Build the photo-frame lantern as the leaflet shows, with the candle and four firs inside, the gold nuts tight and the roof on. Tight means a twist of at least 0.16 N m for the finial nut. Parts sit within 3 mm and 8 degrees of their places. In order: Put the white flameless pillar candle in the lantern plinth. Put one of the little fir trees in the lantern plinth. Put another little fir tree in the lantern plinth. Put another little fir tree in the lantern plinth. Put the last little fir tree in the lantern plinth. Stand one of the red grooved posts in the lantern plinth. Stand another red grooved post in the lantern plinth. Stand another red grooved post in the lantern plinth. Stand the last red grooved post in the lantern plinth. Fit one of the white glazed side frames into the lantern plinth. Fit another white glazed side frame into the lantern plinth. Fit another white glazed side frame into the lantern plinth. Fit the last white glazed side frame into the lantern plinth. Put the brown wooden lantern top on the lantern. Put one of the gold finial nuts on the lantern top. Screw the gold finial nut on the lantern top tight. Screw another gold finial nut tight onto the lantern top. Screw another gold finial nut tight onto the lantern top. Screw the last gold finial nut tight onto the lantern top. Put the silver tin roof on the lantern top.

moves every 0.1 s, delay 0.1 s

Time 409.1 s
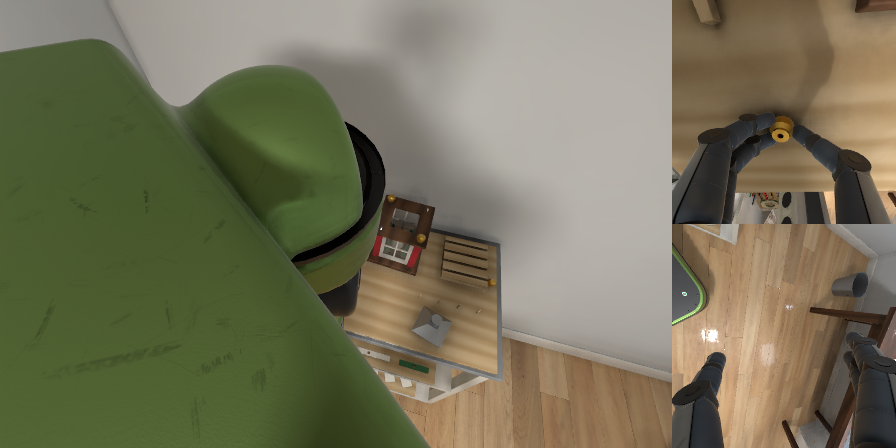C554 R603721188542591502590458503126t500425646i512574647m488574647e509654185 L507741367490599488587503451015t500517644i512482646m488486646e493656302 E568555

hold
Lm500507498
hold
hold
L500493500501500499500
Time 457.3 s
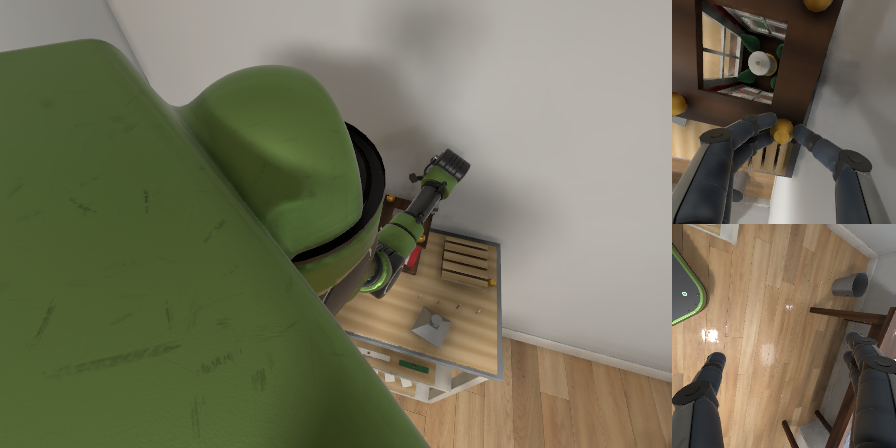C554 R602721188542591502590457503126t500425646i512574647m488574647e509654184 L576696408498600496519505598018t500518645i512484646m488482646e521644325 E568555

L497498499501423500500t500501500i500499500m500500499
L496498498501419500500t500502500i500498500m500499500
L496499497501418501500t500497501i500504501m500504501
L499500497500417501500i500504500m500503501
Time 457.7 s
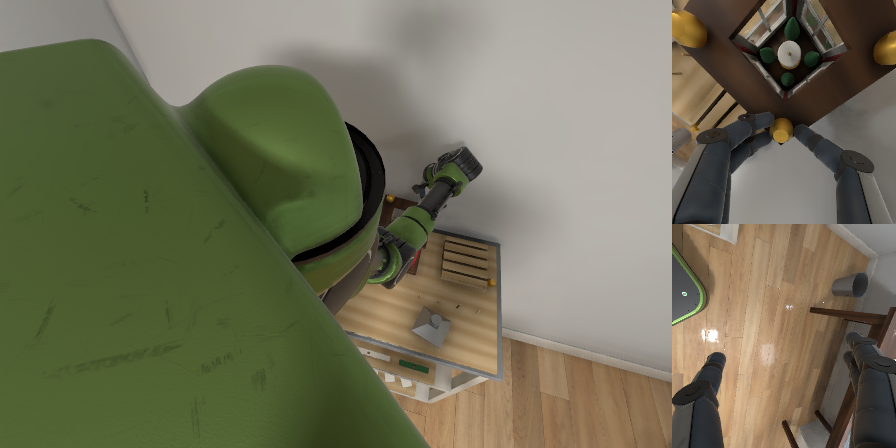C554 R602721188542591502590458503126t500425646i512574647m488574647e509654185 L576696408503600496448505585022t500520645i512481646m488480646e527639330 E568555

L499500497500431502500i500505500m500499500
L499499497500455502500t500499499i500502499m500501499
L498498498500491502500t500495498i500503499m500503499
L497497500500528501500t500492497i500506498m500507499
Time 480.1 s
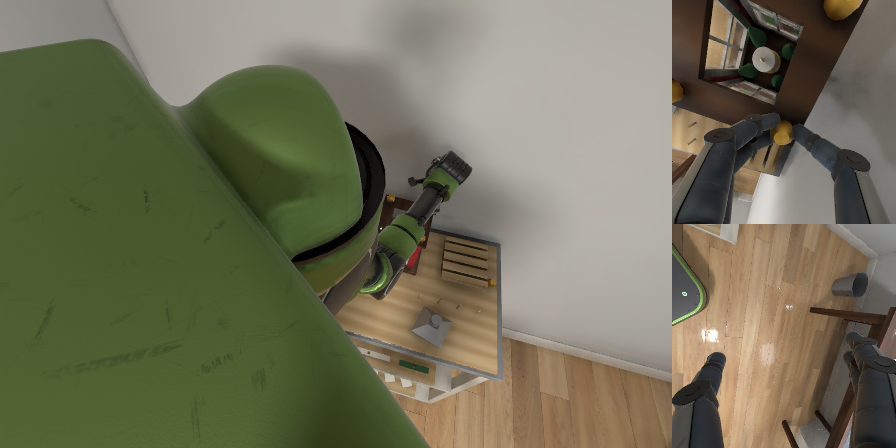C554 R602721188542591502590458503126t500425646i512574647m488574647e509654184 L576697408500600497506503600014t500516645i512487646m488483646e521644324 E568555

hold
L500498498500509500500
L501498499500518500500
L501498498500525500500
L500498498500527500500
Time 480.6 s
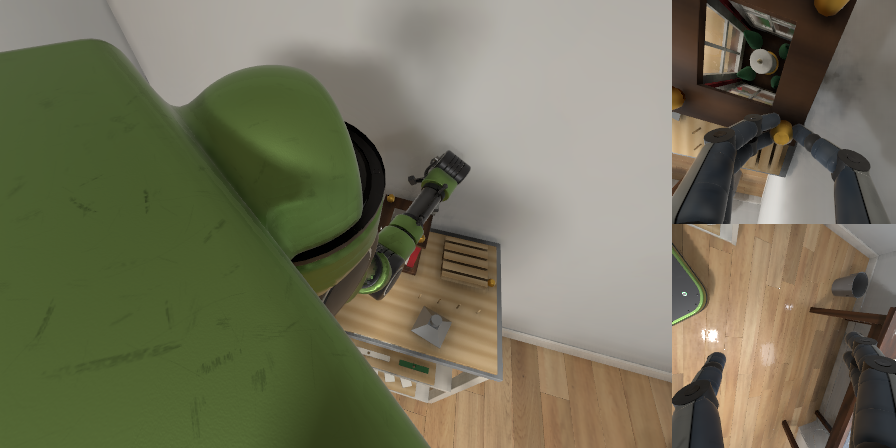C554 R602721188542591502590458503126t500425646i512574647m488574647e509654184 L576697408499600496517504599014t500516645i512487646m488483646e520644324 E568555

L500498498501520500500
hold
hold
L499498498500502499500
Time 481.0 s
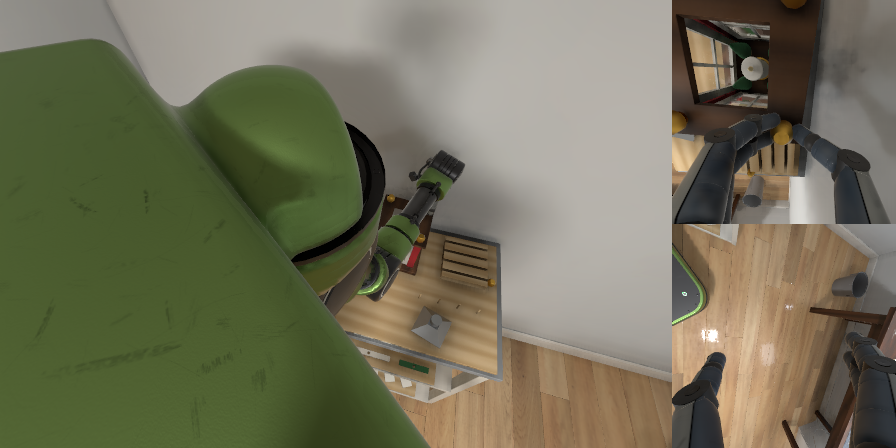C554 R602721187542591502590458503126t500425646i512574647m488574647e509654184 L576697408498600497536503593014t500516645i512488646m488483646e519645324 E568555

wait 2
L500498498500501500500
Lt500488496i500508497m500510497
Lt500501500i500501500m500501500
Lt500502500i500499500m500499500
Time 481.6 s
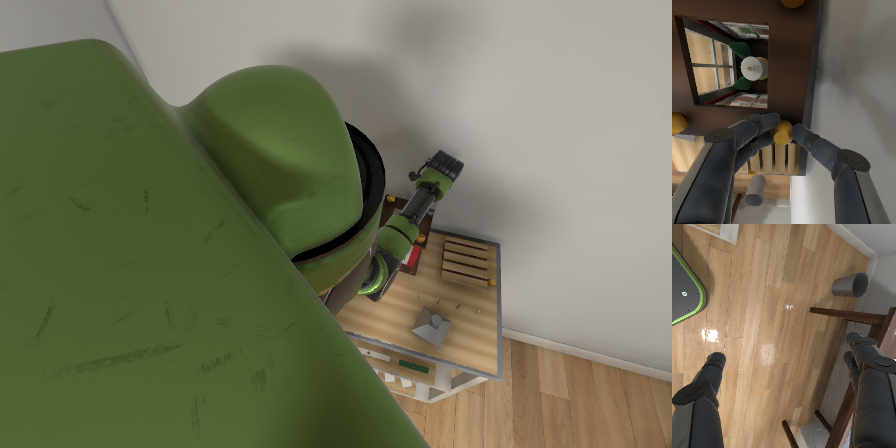C554 R602721187542591502590458503126t500425646i512574647m488574647e509653184 L576697408499600497536503593014t500516645i512487646m488483646e519645324 E568555

Lt500502500i500497500m500497500
Lt500503500i500496500m500496500
Lt500507500i500489500m500492500
L499499499t500509500i500487500
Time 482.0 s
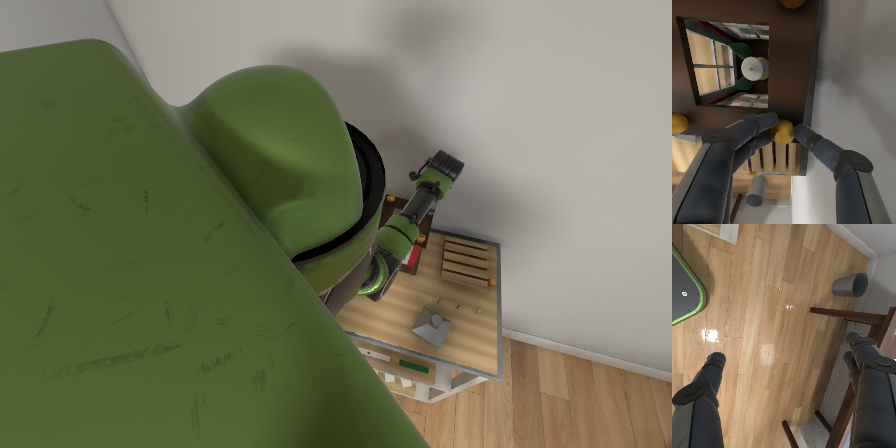C554 R602721188542591502590458503126t500425646i512574647m488574647e509654184 L576696408499600497537503593020t500520645i512485646m488480647e519645324 E568555

Lt500506500i500490500m500496500
Lt500502500i500496500
hold
L499499499500489500500
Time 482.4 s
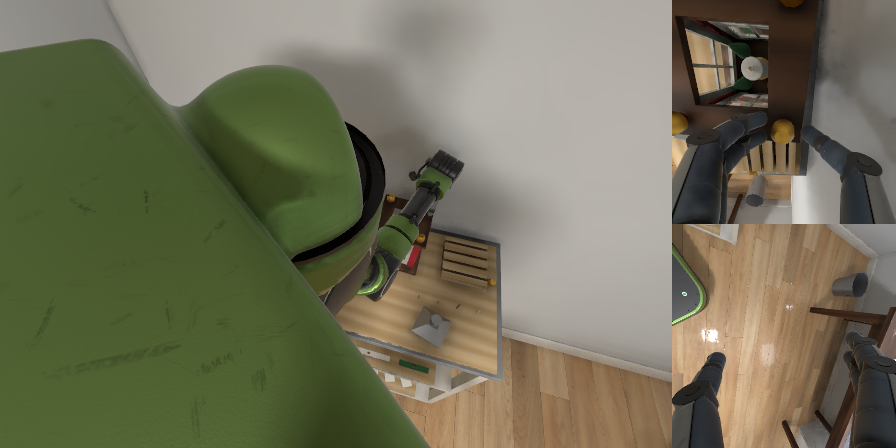C554 R602721188542591502590458503126t500425646i512574647m488574647e509654184 L576696408499600497537503593037t500527645i512473646m488474647e519645324 E568555

L500498500500471500500
L500497500500453500500
L499497499500441500500
L498498499500436500500
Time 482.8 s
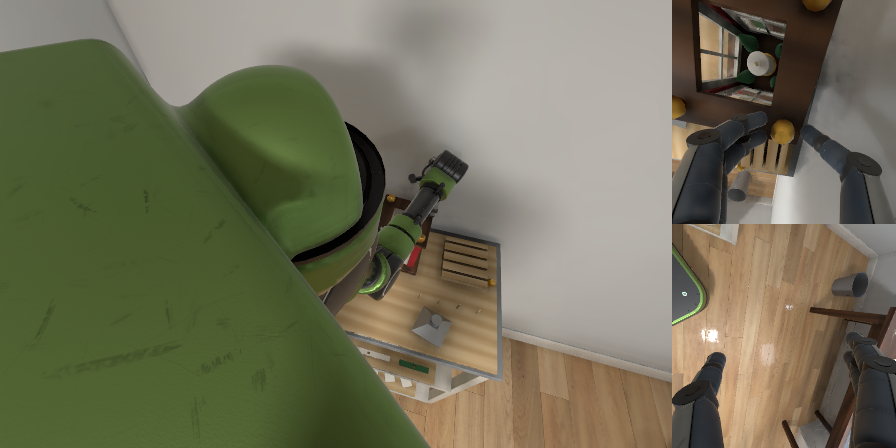C554 R602721188542591502590457503126t500425646i512574647m488574647e509654184 L576696408500600496515504599036t500527645i512474646m488474647e521644325 E568555

L498498498501435501500
L498498498501434501500
L498498497501435501500
L499499497500435501500
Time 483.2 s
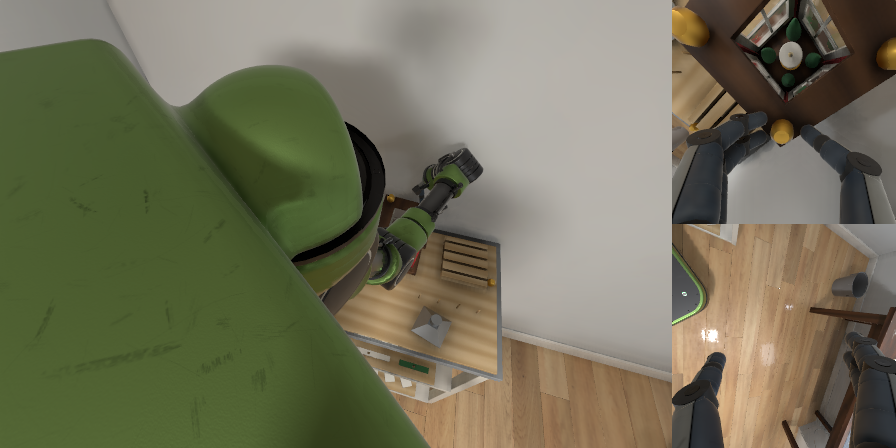C554 R602721188542591502590458503126t500425646i512574647m488574647e509654184 L576696408502600496449504586036t500527645i512474646m488474647e527639329 E568555

L500499497500435501500
L500500498500445501500t500496500i500504500m500505500
L500499498500464501500
Lt500496500i500504500m500505500
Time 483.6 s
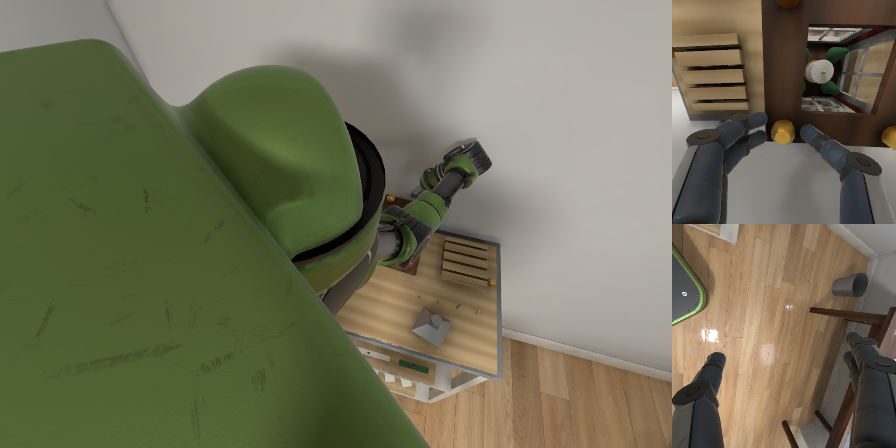C554 R602721188542591502590458503126t500425646i512574647m488574647e508654184 L576697407504600499406504533035t500526645i512474646m488475647e534630337 E568555

Lt500496500i500504500m500505500
Lt500496500i500504500m500505500
Lt500496500i500504500m500505500
Lt500496500i500504500m500506499
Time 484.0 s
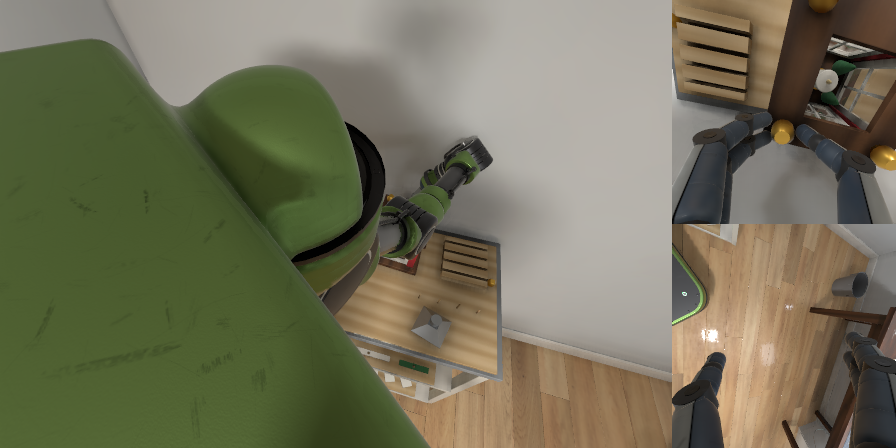C554 R602721188542591502590458503126t500425646i512574647m488574647e508654184 L576697407503600499402503518024t500521645i512479646m488481647e536628339 E568555

L499499499t500496500i500504500m500501499
L499499499500501500500t500501500i500504500
L498499499500504500500i500504501
L499499499500505500500i500504501
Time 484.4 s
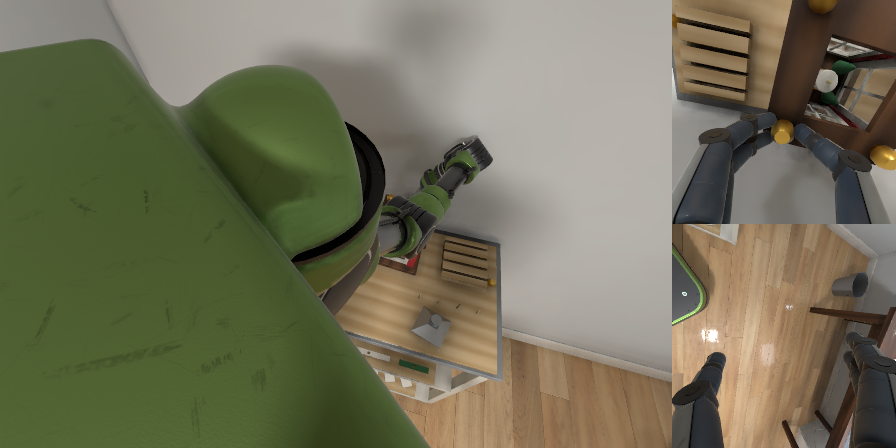C554 R602721188542591502590458503126t500425646i512574647m488574647e508654184 L576697407503600499402503518019t500519646i512483646m488481647e536628339 E568555

Lt500495499i500502499m500503499
Lt500486495i500509496m500510497
Lt500481492i500512494m500514495
Lt500484493
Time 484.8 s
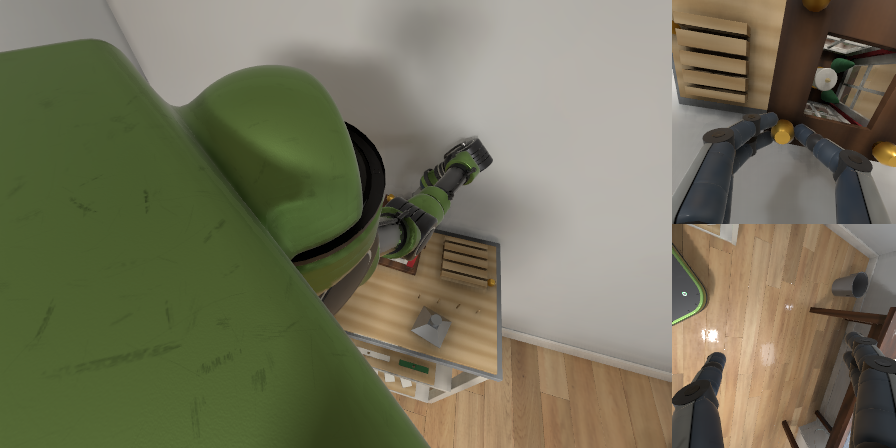C554 R602721188542591502590458503126t500425646i512574647m488574647e508654184 L576697407503600499403503523017t500518645i512485647m488482646e535628339 E568555

L499498499i500512495m500514495
L499498499501502500500t500483493i500513495m500516495
L499498499501509500500t500480491i500515494m500518493
L499498499500517500500t500478490i500517493m500519492
L499498499500524500500i500516493
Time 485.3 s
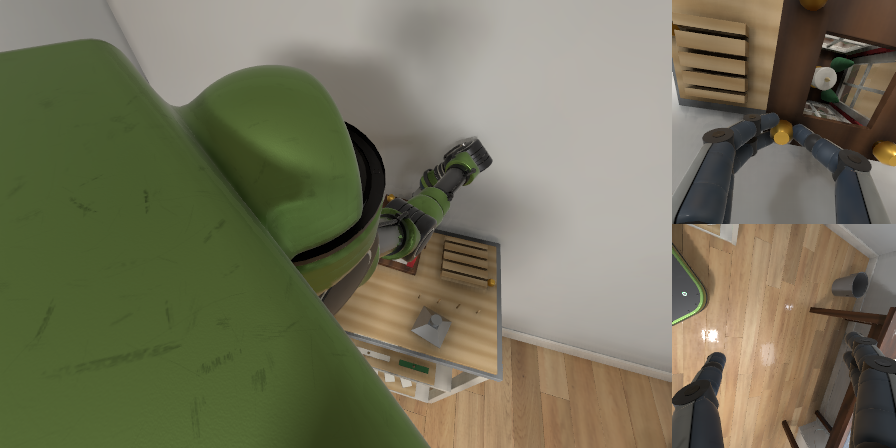C554 R602721188542591502590458503126t500425646i512574647m488574647e508653184 L576697407503600499403503525015t500517644i512487646m488483646e535629338 E568555

L499498500500526500500
L499498499500520500500
hold
hold
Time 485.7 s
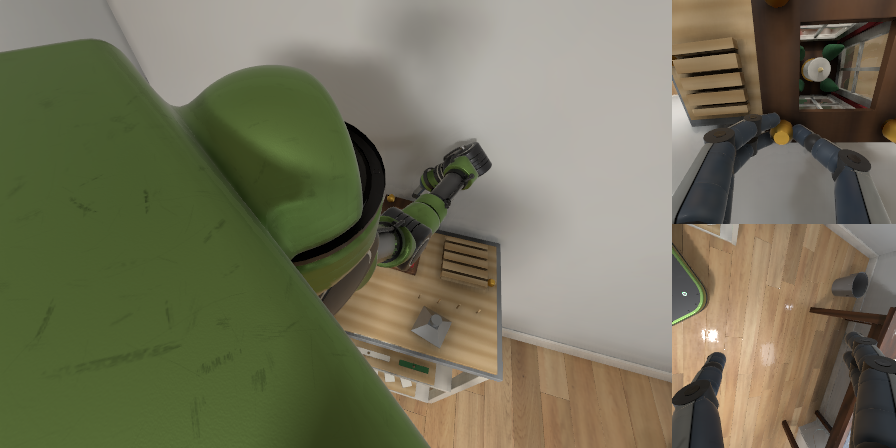C554 R602721188542591502590458503126t500425646i512574647m488574647e508653184 L576697407503600498412504548014t500516644i512487646m488483646e533633335 E568555

hold
hold
L499498499501507500500
L500498499501513500500
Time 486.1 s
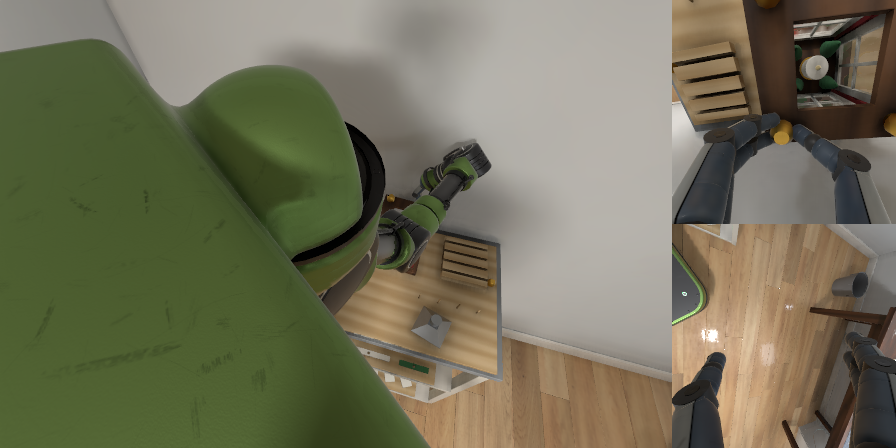C554 R602721187542591502590458503126t500425646i512574647m488574647e508653184 L576697407503600498414504551014t500516644i512487646m488483646e532633334 E568555

L500498499500518500500
L500498499500519500500
L500498499500515500500
hold
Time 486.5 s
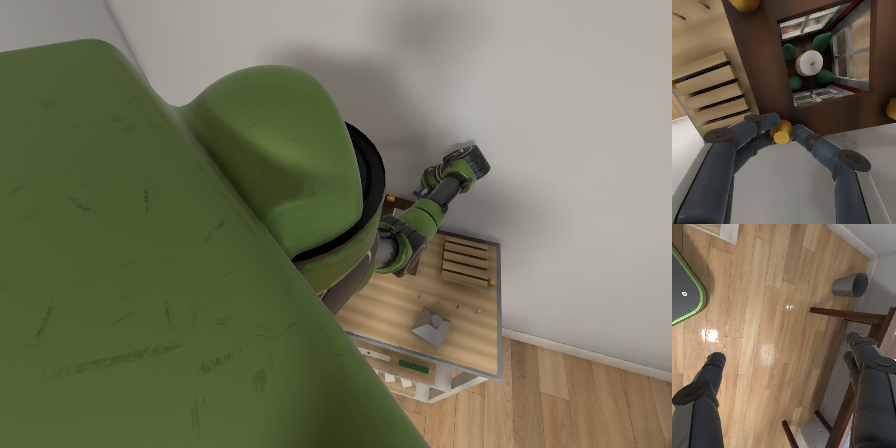C554 R602721188542591502590458503126t500425646i512574647m488574647e509653184 L576697407502600497424504564014t500516644i512487646m488483646e531635332 E568555

hold
hold
hold
L499498499500508499500
L499498499500515499500
